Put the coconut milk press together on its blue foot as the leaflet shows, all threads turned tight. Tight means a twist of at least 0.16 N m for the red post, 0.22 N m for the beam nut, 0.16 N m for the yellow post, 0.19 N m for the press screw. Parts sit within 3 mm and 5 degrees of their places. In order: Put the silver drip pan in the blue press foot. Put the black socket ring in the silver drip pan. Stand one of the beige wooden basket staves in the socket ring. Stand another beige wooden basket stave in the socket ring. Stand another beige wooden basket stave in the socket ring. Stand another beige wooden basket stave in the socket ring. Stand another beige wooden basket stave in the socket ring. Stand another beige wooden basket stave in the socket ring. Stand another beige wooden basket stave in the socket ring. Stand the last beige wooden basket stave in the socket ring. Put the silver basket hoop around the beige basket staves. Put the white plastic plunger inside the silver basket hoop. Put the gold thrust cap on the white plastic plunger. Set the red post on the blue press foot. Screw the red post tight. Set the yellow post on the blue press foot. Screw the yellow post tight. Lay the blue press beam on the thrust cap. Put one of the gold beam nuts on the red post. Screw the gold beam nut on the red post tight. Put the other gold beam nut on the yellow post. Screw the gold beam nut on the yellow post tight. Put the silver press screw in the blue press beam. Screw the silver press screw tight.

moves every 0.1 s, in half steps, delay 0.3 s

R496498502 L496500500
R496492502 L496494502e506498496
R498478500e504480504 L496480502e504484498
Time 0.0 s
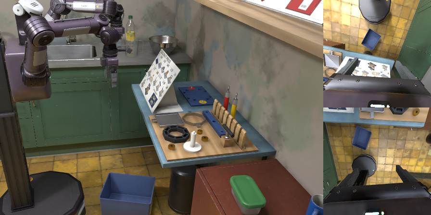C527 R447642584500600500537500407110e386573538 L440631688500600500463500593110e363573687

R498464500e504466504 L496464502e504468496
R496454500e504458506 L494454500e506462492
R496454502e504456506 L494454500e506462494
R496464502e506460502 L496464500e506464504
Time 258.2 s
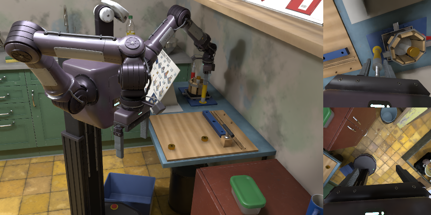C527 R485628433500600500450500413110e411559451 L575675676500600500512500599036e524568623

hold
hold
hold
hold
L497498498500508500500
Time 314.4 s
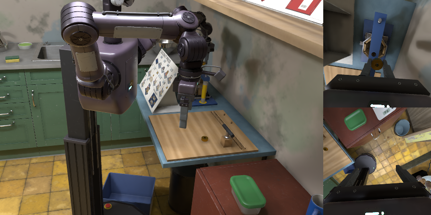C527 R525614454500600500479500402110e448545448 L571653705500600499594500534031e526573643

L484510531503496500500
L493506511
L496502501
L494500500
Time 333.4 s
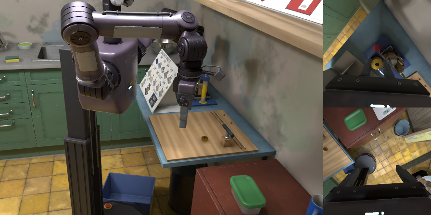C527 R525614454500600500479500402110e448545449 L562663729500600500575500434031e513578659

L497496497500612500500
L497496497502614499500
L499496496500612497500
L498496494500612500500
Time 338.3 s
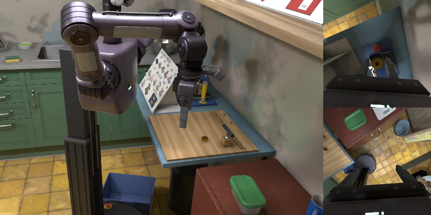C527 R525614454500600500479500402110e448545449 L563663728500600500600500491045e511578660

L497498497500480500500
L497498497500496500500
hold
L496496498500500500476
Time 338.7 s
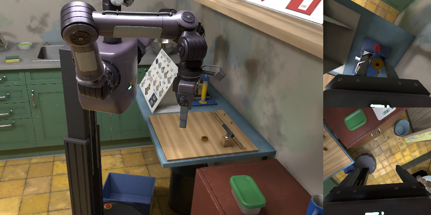C527 R525614454500600500479500402110e448545448 L562663729500600500582500558045e511577660

hold
hold
L497498497
hold
hold
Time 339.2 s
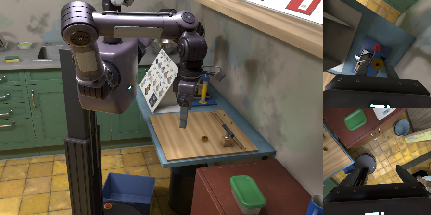C527 R525614454500600500479500402110e448545448 L562663729500600500580500559045e511577660

L496498495500508500500
L496498495500550500500
L495498497500592500500
L496498495500610500500
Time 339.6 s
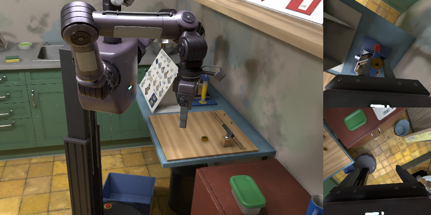C527 R525614454500600500479500402110e448545448 L563663729500600500581500559033e511577660

L497498497500614500500
L497498497500614500500
L496498495500614500500
L497498497500614500500
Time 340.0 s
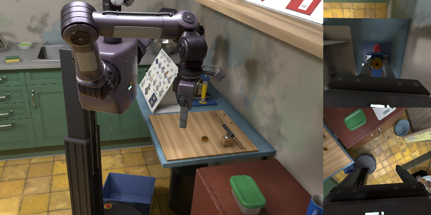C527 R525614454500600500479500402110e448545448 L563663729500600500600500505033e512577659

L497498497500614500500
L496498495502612499500e505532509
L497498497502612499500
L497498497500612500500
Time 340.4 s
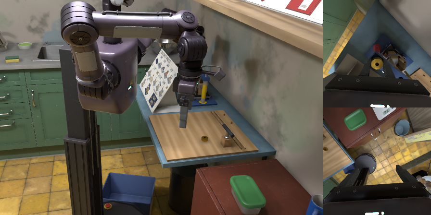C527 R525614454500600500479500402110e448545448 L562663729500600500568500426033e513579660

L496498495500612500500
L496498495500612500500
L496498495500612500500
L496498495500612500500e496520508
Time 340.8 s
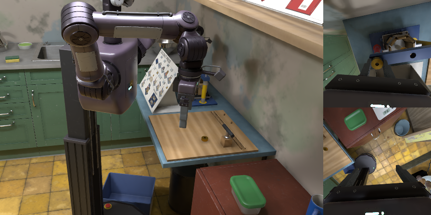C527 R525614454500600500479500402110e448545449 L562663729500600500487500401033e513586662

L496498495500614500500e500502500
L496498495500614500500e502500499
L496498495500612500500e498506501
L496498495500612500500e498506501
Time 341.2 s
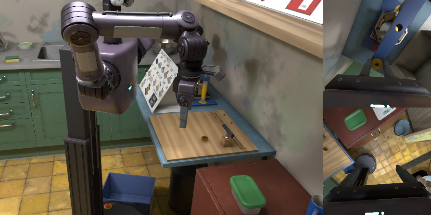C527 R525614454500600500479500402110e448545449 L562663729500600500416500446033e512592665

L496498495502612499500e503498497
L496498495502612499500e500504500
L496498495500614500500
L496498495500614500500
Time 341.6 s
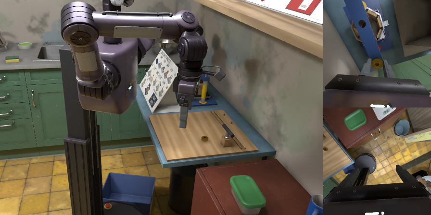C527 R525614454500600500479500402110e448545449 L563663729500600500405500530033e512592665

L496498495500604500500
L496498495500564500500
L496498495500522500500
hold
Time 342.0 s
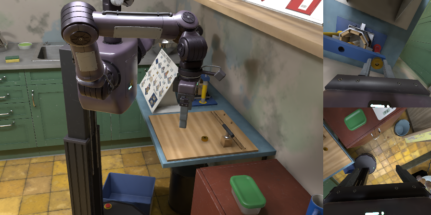C527 R525614454500600500479500402110e448545448 L563663729500600500462500592033e510595666

hold
L496498495500500500512
hold
L495498497500498500500
hold
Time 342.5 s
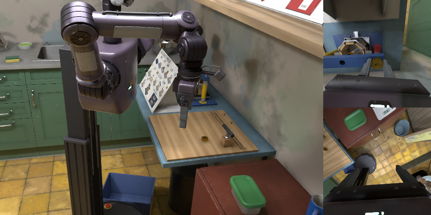C527 R525614454500600500479500402110e448545448 L563663729500600500490500599033e510597667

L496498498500490500500
L497498497500450500500
L497498497500408500500e513470487
L497496497500390500500
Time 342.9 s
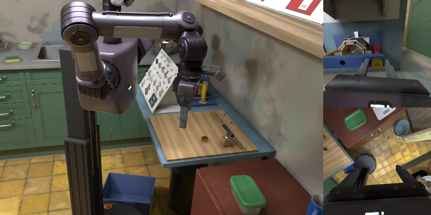C527 R525614454500600500479500402110e448545448 L562663729500600500489500599045e510597667

L496496495500386500500
L496496495500386500500
L497496497502386499500
L496498498502386499500
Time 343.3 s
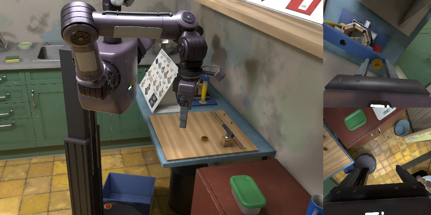C527 R525614454500600500479500402110e448545449 L563663729500600500428500569045e512591665

L496498498500386500500
L497496497500386500500
L499496498500386500500
L499498498500386500500
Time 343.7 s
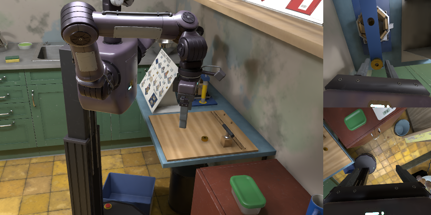C527 R525614454500600500479500402110e448545449 L562663729500600500401500487045e514583661

L497498497500386500500
L496496498500386500500
L496496498500388500500
L496498498500388500500
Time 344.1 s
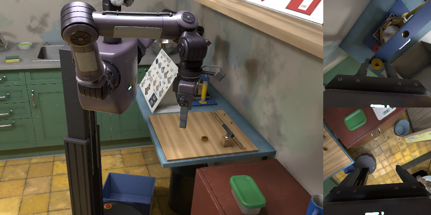C527 R525614454500600500479500402110e448545449 L563663729500600500447500415045e513579660

L499498498502386499500
L496498498501386502500
L496496498500386500500
L497496497500386500500e503504500
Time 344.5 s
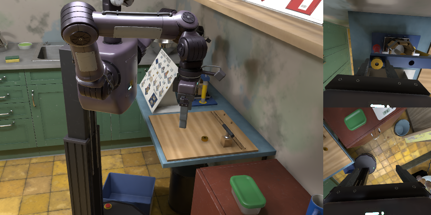C527 R524614454500600500479500402110e448545449 L562663729501600499532499405045e512577660

L497498497500386500500
L496498498500386500500e504504499
L496496498500386500500
L496496498500386500500e504504499
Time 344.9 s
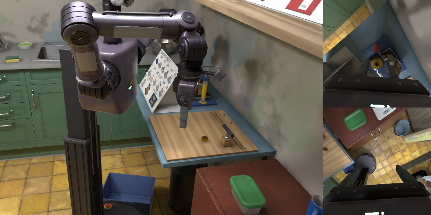C527 R525614454500600500479500402110e448545449 L562663728500600500594500465045e511577660

L496498498500386500500
L496498498500386500500e504502499
L497498497500394500500
L497496497500434500500
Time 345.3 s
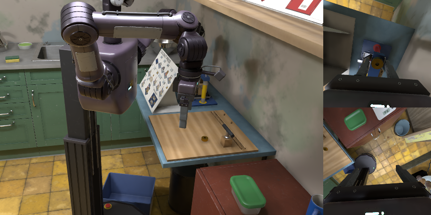C527 R525614454500600500479500402110e448545449 L562663729500600500586500550045e511577660

hold
L496498498
hold
L496498498499500498476
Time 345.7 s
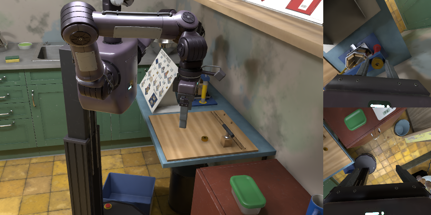C527 R525614454500600500479500402110e448545448 L563663729500600500541500591045e511578660

hold
L497496497500500500500
hold
hold
hold
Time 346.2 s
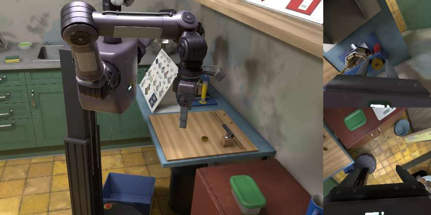C527 R525614454500600500479500402110e448545448 L562663729501600500540500591045e511578661

L496498495500508500500
L497498497500550500500
L496498498500594500500
L495498497500612500500
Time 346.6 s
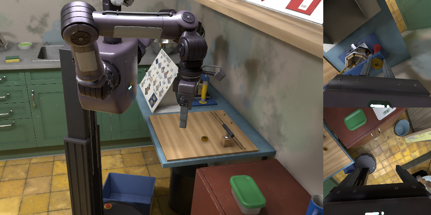C527 R525614454500600500479500402110e448545448 L563663729500600500540500591031e511578661

L496498495500614500500
L496498495502616499500
L496498495502616499500
L497498497502614499500
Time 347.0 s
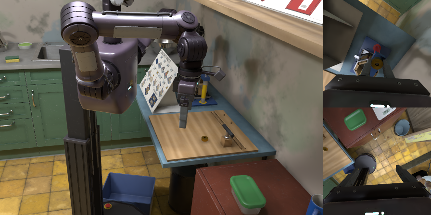C527 R525614454500600500479500402110e448545448 L563663729500600500585500553031e512577660

L497498497502614499500
L497498497502614499500e506528508
L496498495500616500500
L496498495500616500500
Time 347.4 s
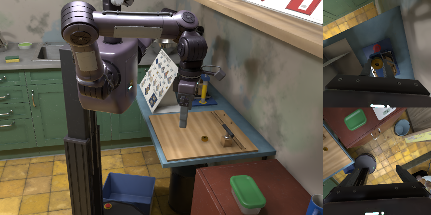C527 R525614454500600500479500402110e448545448 L563663729500600500594500467031e513578659

L496498495502614499500
L496498495500614500500
L496498495500614500500
L496498495500616500500
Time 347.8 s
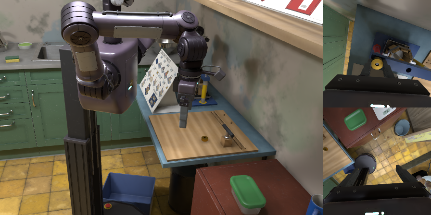C527 R525614454500600500479500402110e448545448 L563663729500600500534500406031e514584661

L496498495500612500500e494520508
L496498495500598500500e500502500
L496498495500582500500
L496498495500568500500e500502500
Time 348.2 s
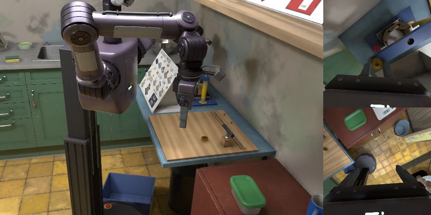C527 R525614454500600500479500402110e448545448 L563663729500600500448500415031e512591665

L496498495500560500500
L496498495500558500500e502500499
L496498495499558498500
L496498495500560500500e500504500
